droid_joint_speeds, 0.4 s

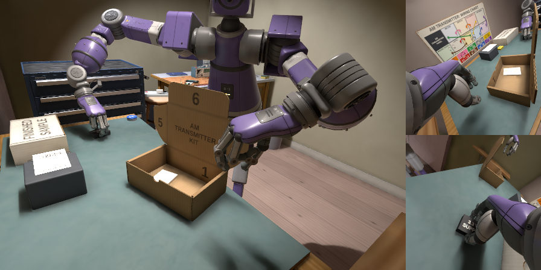R joints 46 104 -60 101 149 -45 -103, 313 -434 35, 0 0 -100, 42 91 0, 39, tips 15 17 124, 24 71 126, 6 72 125, -10 40 63. L joints 86 30 -29 69 86 -87 -38, 604 146 186, -7 -24 -97, -44 88 -18, 26, tips 15 -27 124, 24 -67 125, 6 -68 125, -10 -40 66. Torso joints 420. Base. Camera 1003 198 419, -87 -27 -41, -31 95 5

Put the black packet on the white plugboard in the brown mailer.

[0.07, 0.19, 0.06, 0.11, 0.04, -0.11, 0.09, 0.75, 0.000, 0.000, 0.000, 0.000, 0.000, 0.000, 0.000, 0.000, 0.000, 0.000, 0.003, -0.007, 0.00, 0.00, 0.00, 0.00, 0.00, 0.00, 0.00, 0.73, 0.000, 0.000, 0.000, 0.000, 0.000, 0.000, 0.000, 0.000, 0.000, 0.000, 0.000, 0.000, 0.000, 0.000, 0.000, 0.000]
